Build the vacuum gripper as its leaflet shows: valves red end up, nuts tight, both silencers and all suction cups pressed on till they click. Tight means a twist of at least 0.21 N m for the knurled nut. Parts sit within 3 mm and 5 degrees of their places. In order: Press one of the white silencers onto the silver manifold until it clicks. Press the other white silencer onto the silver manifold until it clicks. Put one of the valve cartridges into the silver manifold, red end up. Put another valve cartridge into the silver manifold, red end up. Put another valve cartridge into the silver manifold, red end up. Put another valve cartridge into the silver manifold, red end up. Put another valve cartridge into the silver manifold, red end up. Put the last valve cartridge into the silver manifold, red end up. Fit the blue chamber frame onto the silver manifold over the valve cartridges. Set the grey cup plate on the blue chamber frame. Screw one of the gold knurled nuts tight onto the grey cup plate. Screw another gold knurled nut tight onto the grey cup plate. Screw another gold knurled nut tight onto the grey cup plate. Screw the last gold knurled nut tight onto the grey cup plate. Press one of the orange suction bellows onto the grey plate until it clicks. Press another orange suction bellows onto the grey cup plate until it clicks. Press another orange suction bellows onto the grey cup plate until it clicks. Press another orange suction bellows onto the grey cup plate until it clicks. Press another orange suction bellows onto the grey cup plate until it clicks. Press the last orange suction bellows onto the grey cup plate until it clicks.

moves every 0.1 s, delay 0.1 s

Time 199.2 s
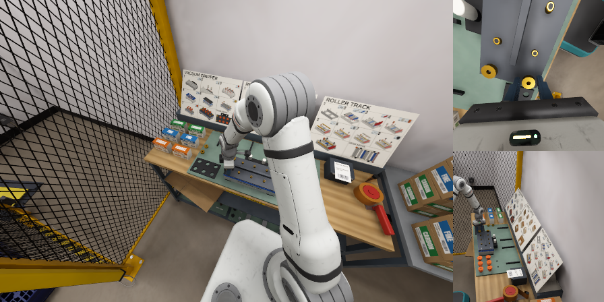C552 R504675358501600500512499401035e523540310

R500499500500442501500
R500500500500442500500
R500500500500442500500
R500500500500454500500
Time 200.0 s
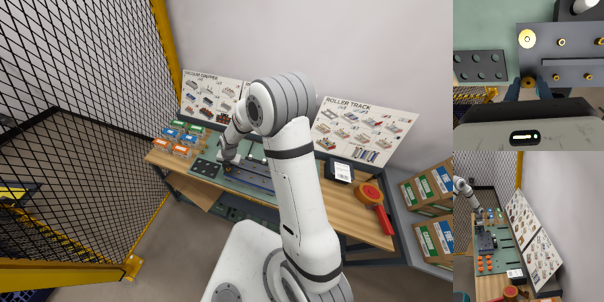C552 R503675358500600499596500471035e523540310

hold
R500500499500501500465
hold
hold
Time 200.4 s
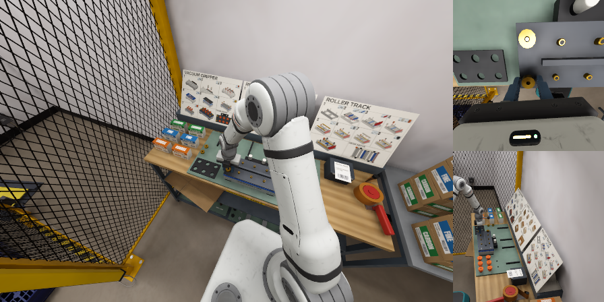C552 R504675358500600499595499470035e523540311

hold
R501499500
hold
R501499500500512500500
R501499500500534500500
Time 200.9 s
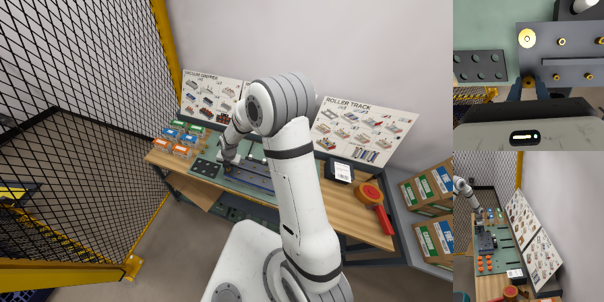C552 R504675358500600499595499470027e523540310

R501499500500551500500
R501499500500558500500
R501499500500559499500
R501499500500559499500
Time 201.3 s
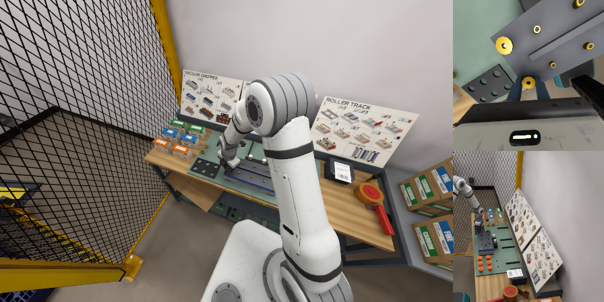C552 R504675358500600499562500421027e523540310

R501499500500559499500
R501499500500559500500
R501499500500559500500
R501499500500559500500
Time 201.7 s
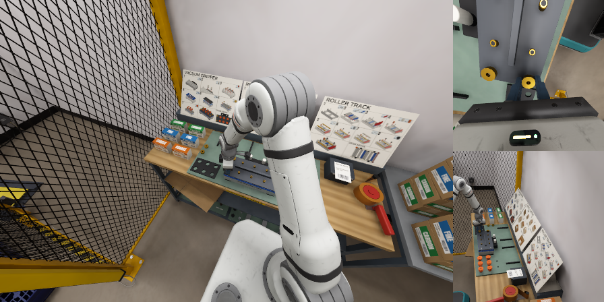C552 R503675358500600500484500401027e523540310

R501499500499559500500
R501499500499559500500
R501499500499559500500
R501499500499559500500
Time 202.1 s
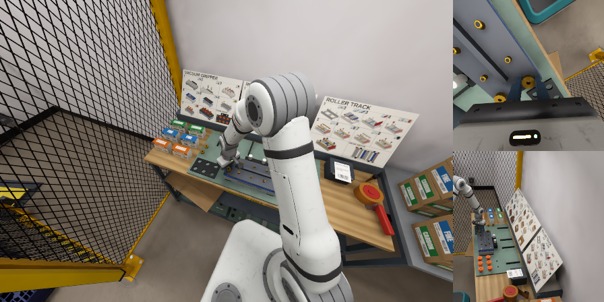C552 R504675358500600500416500446027e523540310

R501499499499559500500
R501499499500559500500
R501499499500559500500
R501499499500559500500
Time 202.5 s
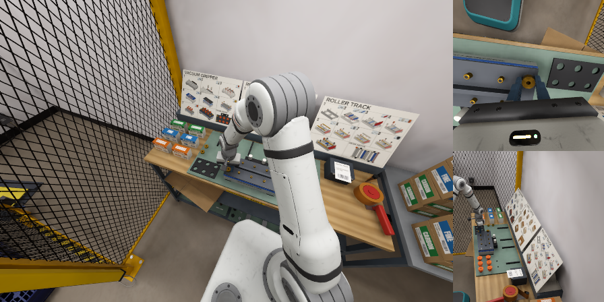C552 R504675358500600500403500525027e523540310

R501499500500559500500
R500499500499559500500
R500499500499559500500
R500499500500558500500
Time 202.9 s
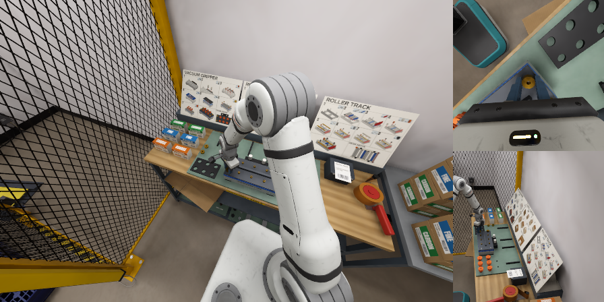C552 R504675358500600500453500588027e523540311

R500499500500558499500
R500499500500559499500
R500499500500559500500
R500499500500558500500
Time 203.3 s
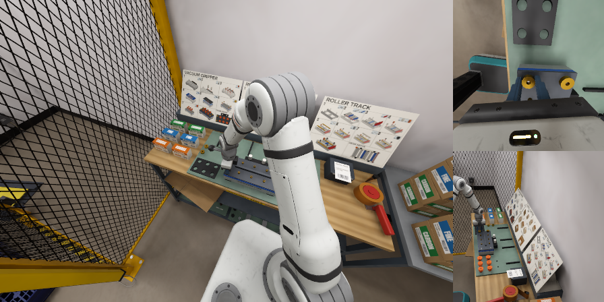C552 R504675358501600500534500594027e523540311

R500499500500546500500
R500499500500524500500
R500499500500507500500
hold
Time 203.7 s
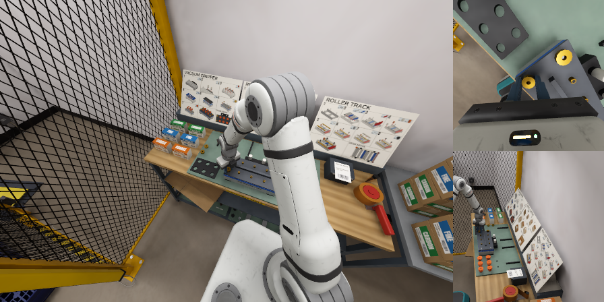C552 R504675358500600500582500557027e523540310

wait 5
R500499500500500500514
R500499500500500500508
hold
hold
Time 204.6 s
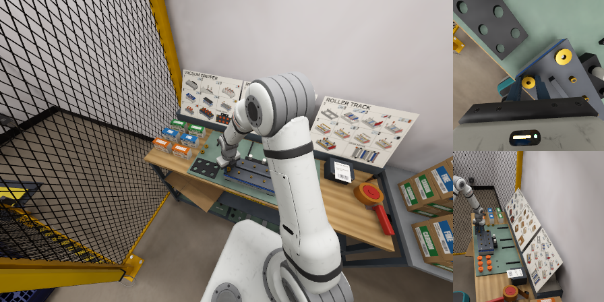C552 R503675358500600500582500557032e523540310

hold
hold
R501500500500488500500
R501500500500466500500
R500500500500449500500
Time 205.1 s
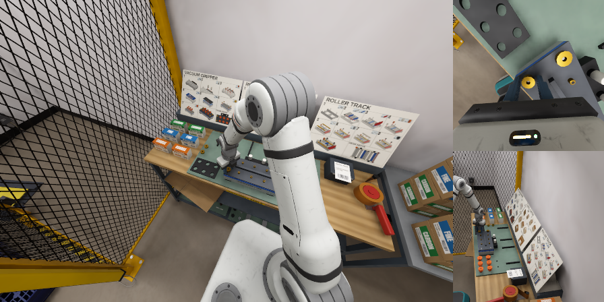C552 R504675358500600500575500566035e523540310

R500500500500443500500
R500500500500442500500
R500500500500442500500
R500500500500442500500
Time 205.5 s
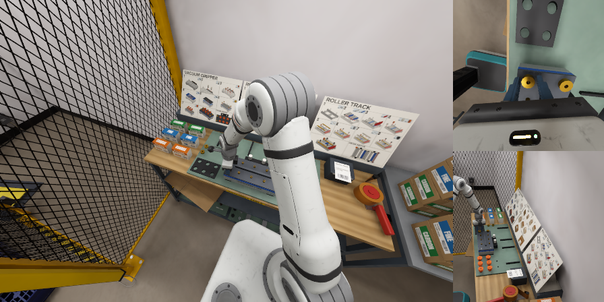C552 R504675358501600500505500600035e523540310

R500499500500441500500
R500499500499441500500
R500500500499442500500
R500500500500442500500
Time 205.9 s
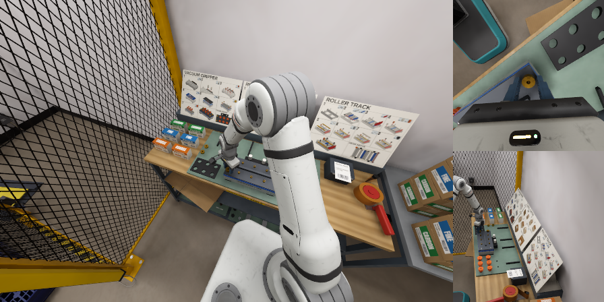C552 R504675358501600500430501571035e523540310

R500500499500442500500
R500499499500442500500
R500500500500442500500
R500500500500442501500
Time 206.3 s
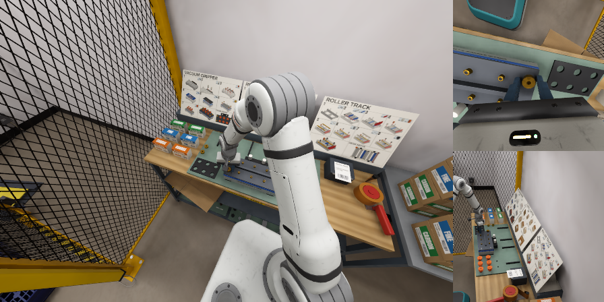C552 R504675358501600500400501497035e523540310

R500500500500442500500
R500500500500442500500
R500500500500442500500
R500500500500442500500
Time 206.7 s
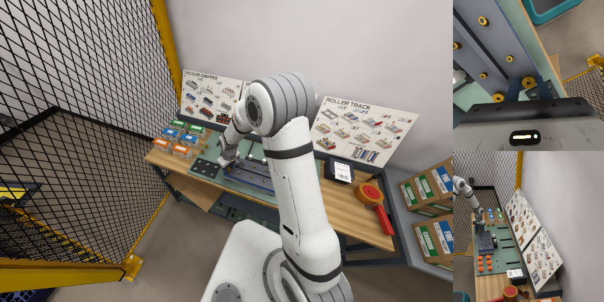C552 R504675358500600500427500432035e523540311

R500499500500441500500
R500499500500441500500
R500500500500442500500
R500500500500442500500
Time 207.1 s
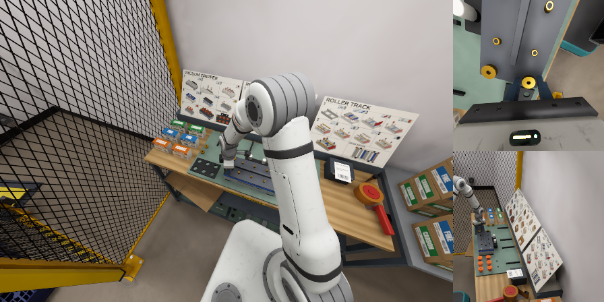C552 R504675358500600500501500400035e523540311

R500500500500442500500
R500500500500442500500
R500500500500442501500
R500500500500454501500
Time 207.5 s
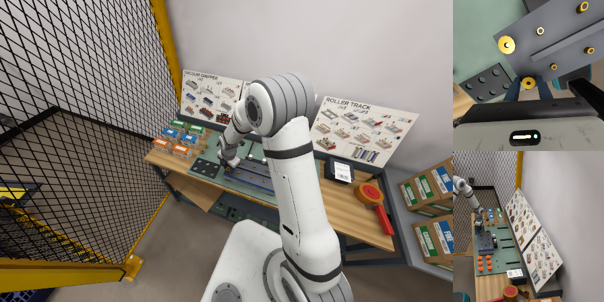C552 R504675358501600500580499440035e523540311

R500499499500476500500
hold
R500500500
hold
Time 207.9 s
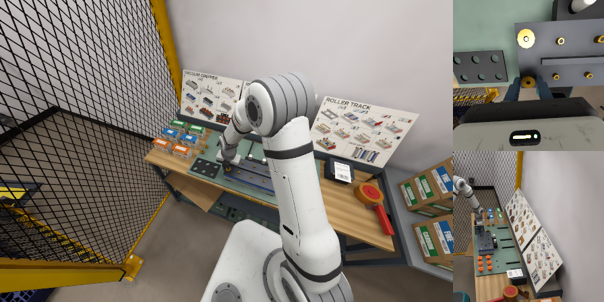C552 R504675358501600499595499468035e523540310

R500500500500500500465
hold
hold
hold
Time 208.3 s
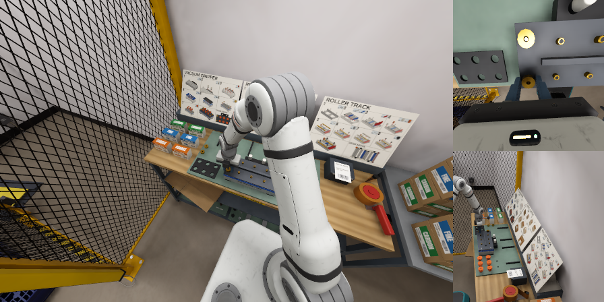C552 R503675358501600500595499468027e523540311

hold
hold
R501500500500512500500
R501500500500532500500
R501500500500548500500
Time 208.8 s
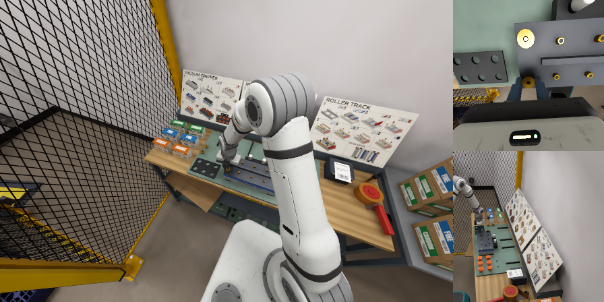C552 R504675358501600500593499463026e523540311

R501500500500554500500
R501500500500555500500
R501500500500555500500
R501500500500555500500
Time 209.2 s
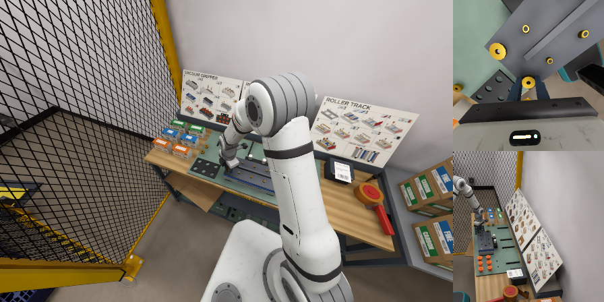C552 R504675358500600499547499411026e523540311

R501500500500555500500
R501500500500555499500
R501500500500555499500
R501500500500555500500
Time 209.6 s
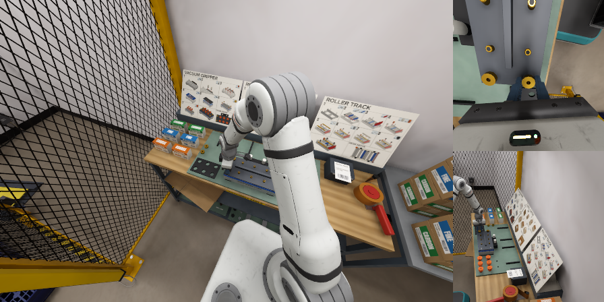C552 R504675358500600500471500404026e523540311

R501500500500555500500
R501500500500555500500
R501500500500555500500
R501500500500555500500
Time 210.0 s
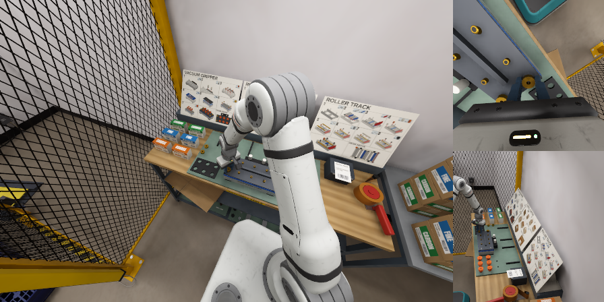C552 R504675358500600500412500452026e523540311

R501500500500555500500
R501500500500555500500
R501500500499554500500
R501500500499554500500
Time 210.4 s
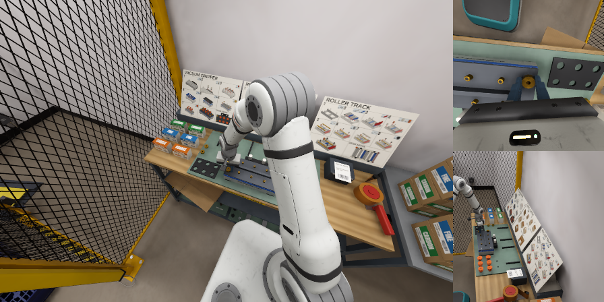C552 R504675358500600500404500527026e523540310

R501500500500555500500
R501500500500555499500
R501500500500555499500
R501500500500554499500
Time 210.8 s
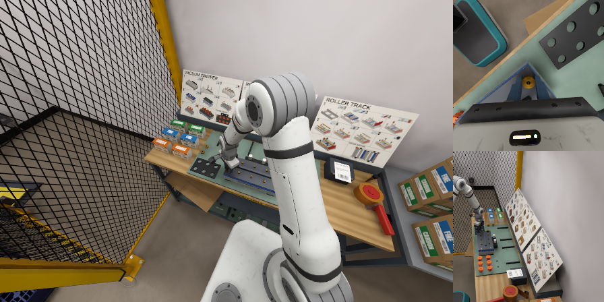C552 R504675358500600500450500587026e523540311

R501500500500554499500
R500500500500543500500
R500500500500523500500
hold
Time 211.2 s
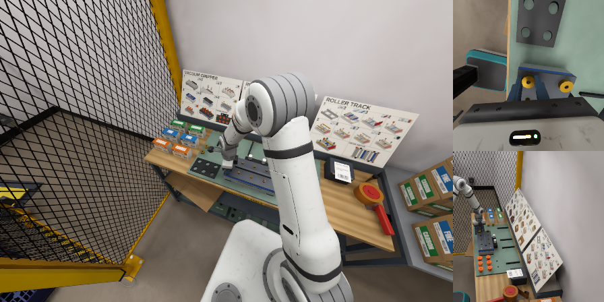C552 R504675358501600500519500598025e523540311

hold
R500500500500501500500
hold
R500500500500510500500
R500500500500527500500
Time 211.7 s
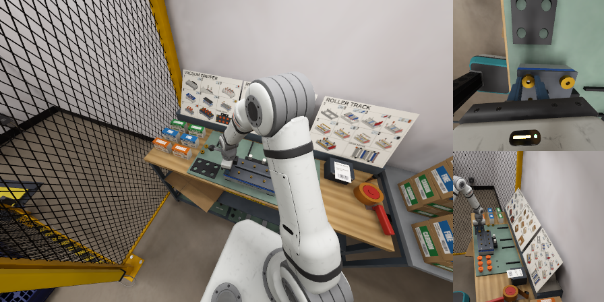C552 R504675358501600500526500597025e523540311

R500500500500530500500
R500500501500519500500
hold
hold
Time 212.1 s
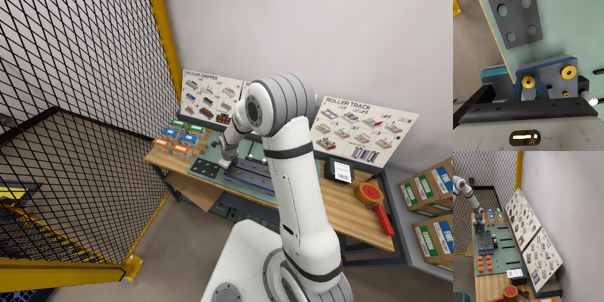C552 R504675358501600499552500585025e523540311

hold
R500500501500502500516
hold
hold
R500500500
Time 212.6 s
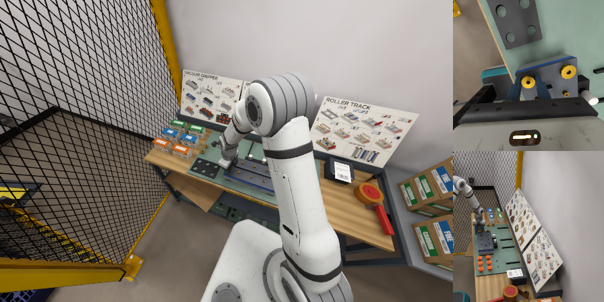C552 R504675358501600499553500584034e523540311

hold
hold
R499496500500498500500
R499490501500495500500
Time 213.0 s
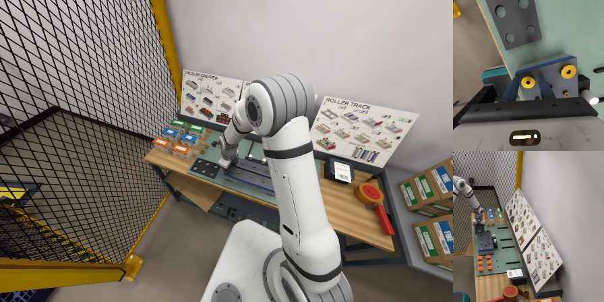C552 R504675358501600499554500584041e523540311

R494485506500490500500
R487485513500486500500
R478491522500482500500
R471501530500481500500
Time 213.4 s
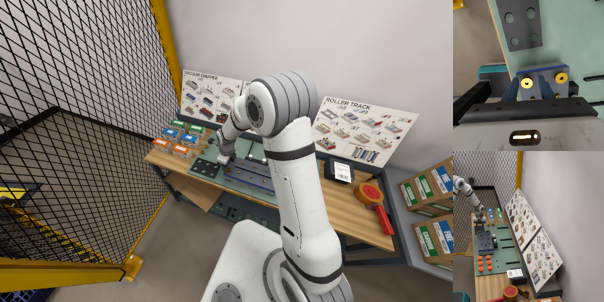C552 R500670361501600499540500591041e523539309

R468508534500480500500
R467510535500481501500
R466509535500481501500
R466509535500481501500
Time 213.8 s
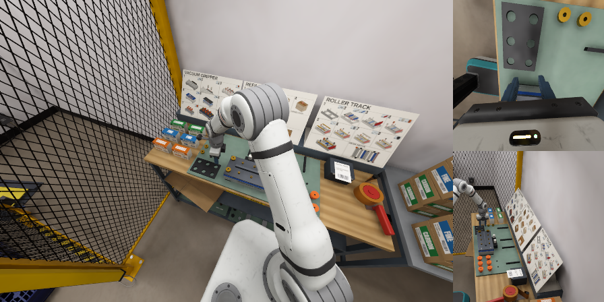C552 R487672375500600499514501599041e517548316

R466510535501480500500
R466510535501480500500
R467510534501481500500
R468511534500481501500
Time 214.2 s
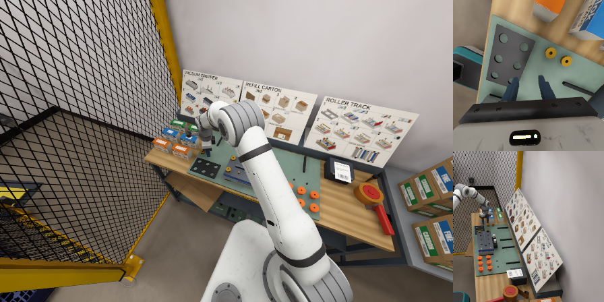C552 R473676390501600499486501599041e509562323

R472514529500481501500
R479520521500483501500
R488521512501486500500
R495518506501491500500
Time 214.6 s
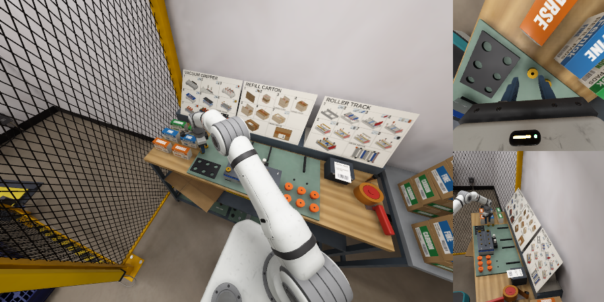C552 R463683400501600499461501592041e503580329

R499510502501495501500
R500505500
hold
hold
